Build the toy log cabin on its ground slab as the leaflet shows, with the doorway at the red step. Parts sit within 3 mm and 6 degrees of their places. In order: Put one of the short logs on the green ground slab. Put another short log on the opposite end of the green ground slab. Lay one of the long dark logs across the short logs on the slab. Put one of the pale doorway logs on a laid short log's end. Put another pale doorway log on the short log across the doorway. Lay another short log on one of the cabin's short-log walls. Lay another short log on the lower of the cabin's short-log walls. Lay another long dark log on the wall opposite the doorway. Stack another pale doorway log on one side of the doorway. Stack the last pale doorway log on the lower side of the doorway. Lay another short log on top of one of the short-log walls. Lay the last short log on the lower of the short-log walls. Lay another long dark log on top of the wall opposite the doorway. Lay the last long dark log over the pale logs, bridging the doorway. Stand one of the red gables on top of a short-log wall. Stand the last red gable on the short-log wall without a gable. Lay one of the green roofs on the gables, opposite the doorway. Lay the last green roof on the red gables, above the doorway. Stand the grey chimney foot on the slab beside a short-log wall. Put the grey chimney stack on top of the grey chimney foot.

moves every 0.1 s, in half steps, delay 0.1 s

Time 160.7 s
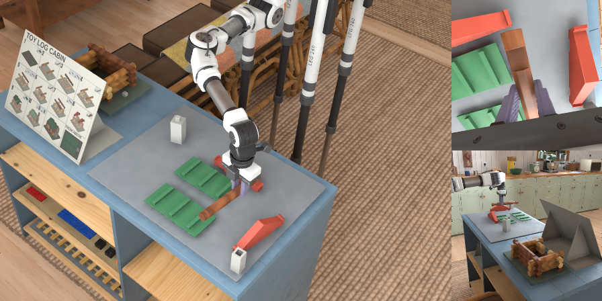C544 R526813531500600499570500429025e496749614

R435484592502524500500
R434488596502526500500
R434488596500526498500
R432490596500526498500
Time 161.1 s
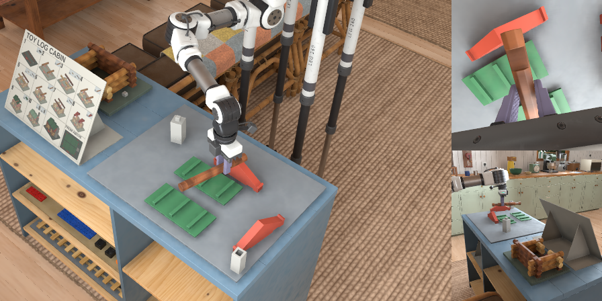C544 R512810552500600499555500416025e476742635

R433490594502526500500
R433490594502526500500
R433488594502526500500
R431490593500526500500
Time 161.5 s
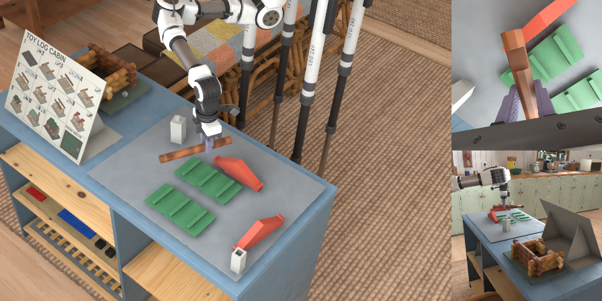C544 R500808570500600500541500409025e468739651

R429490591500526500500e473478605
R429490591502526500500
R427490591502526500500
R428490589500524500500
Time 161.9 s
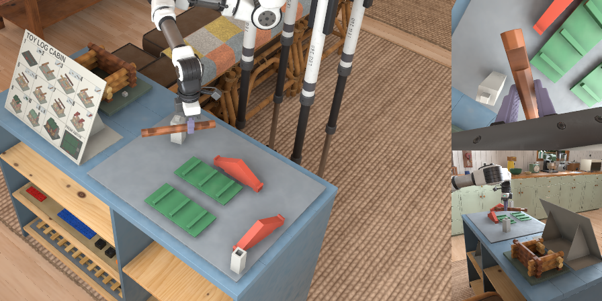C544 R485806589500600500523500403025e462735673

R426492588500526498500
R424496586500526500500
R424500586502526500500
R422500584502526500500
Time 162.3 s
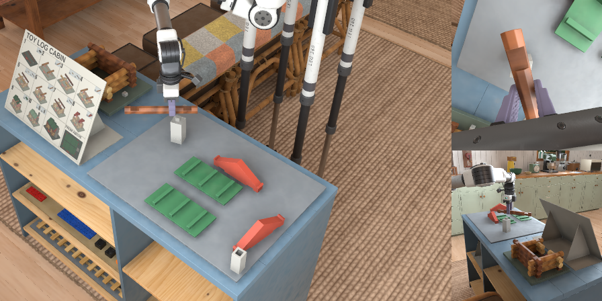C544 R470805607500600499505499400025e461733695

R420502583500526500500
R417506581500526500500
R417508579500526500500
R416506577502526500500
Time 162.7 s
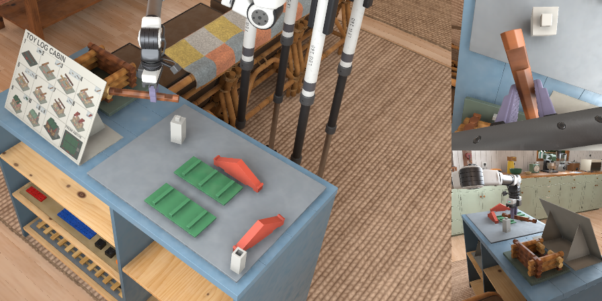C544 R452806627501600500484500401025e466734716

R414506574502524500500
R412506572500526500500
R410508572500526502500
R407506569500526502500
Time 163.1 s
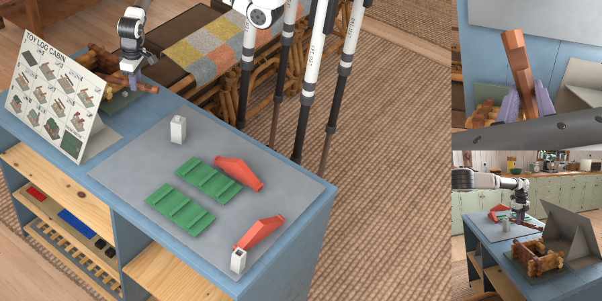C544 R436807641501600500468500405025e468735723

R405506565502524500500
R404506562502524500500
R404506560502526500500
R403506558500526502500
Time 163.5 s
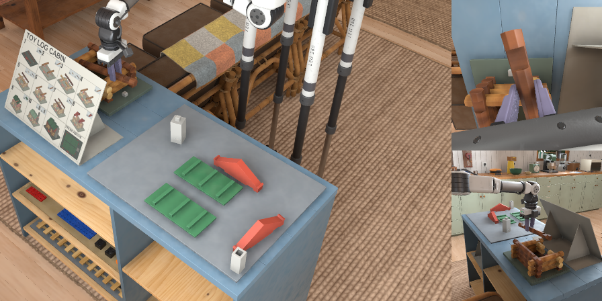C544 R417808655501600500452500412025e470738727

R406508550500522502500
R415514542500520502500
R440524528502514502500
R465530516502508502500
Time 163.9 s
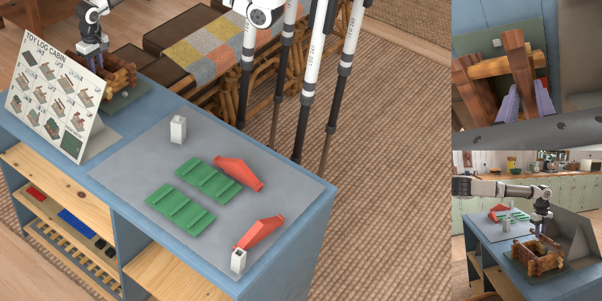C544 R399810665501600499438500421025e468742724

R485520503
R496508499
hold
hold
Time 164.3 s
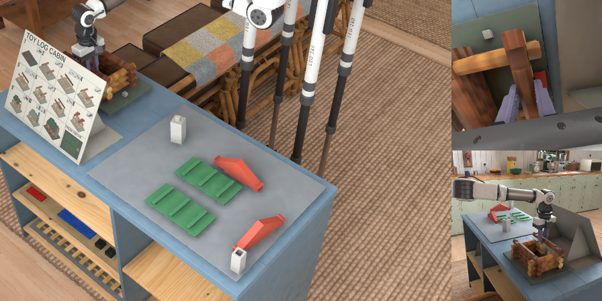C544 R396814667500600500437500422025e466745722

R500506500
R500514500
R500516500
R500514498
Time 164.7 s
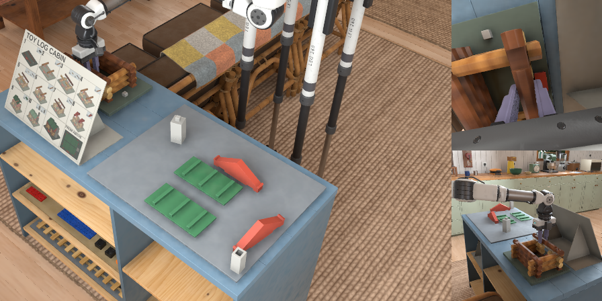C544 R396816667500600500437500422025e466746722

R500514498
R500514500
R500510500
hold
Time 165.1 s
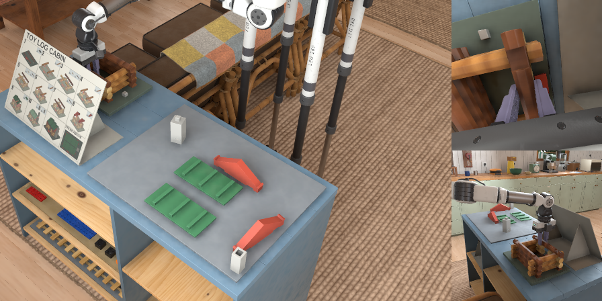C544 R396818666500600500437500422025e466747722

hold
R502502500
R502500502
hold
R500500502500500500512
R500500500
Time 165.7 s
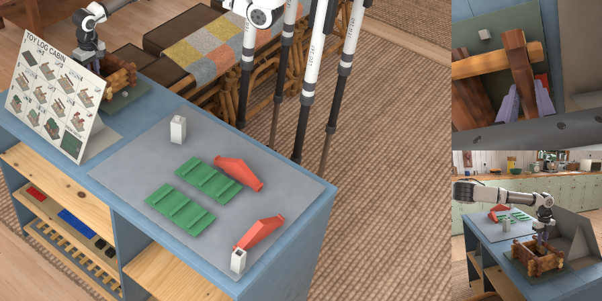C544 R396818667500600500437500422025e466747723

hold
hold
hold
hold
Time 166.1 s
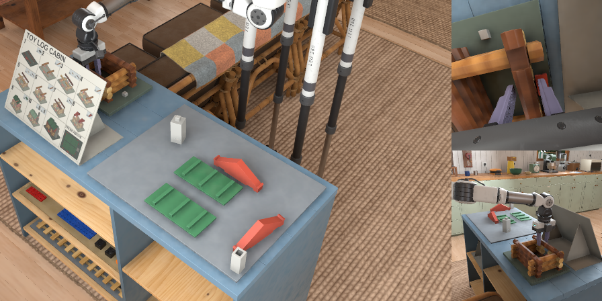C544 R396818667500600500437500422037e466747723

R500496500
R500478500
R502460498
R511448494
R523450484500500500503
